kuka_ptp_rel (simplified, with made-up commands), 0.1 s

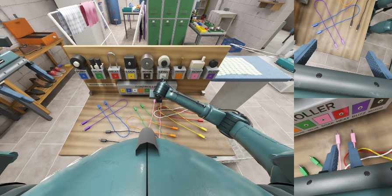R joints 47 21 -65 95 22 -85 65, 538 -73 87, 53 -4 -84, -6 -100 0, 23. L joints 55 86 -38 99 116 -99 -69, 380 404 322, 3 -45 -89, -100 -6 -1, 110. Torso joints 449. Base. Head 0 49. Camera 107 0 574, 66 0 -75, 0 -100 0

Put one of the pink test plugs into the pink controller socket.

R: PTP_REL {A1 0.38, A2 -2.40, A3 -0.08, A4 -3.91, A5 -0.06, A6 0.24, A7 0.34}
L: PTP_REL {A1 0.36, A2 -0.58, A3 0.13, A4 -0.23, A5 -0.54, A6 -1.03, A7 -0.61}
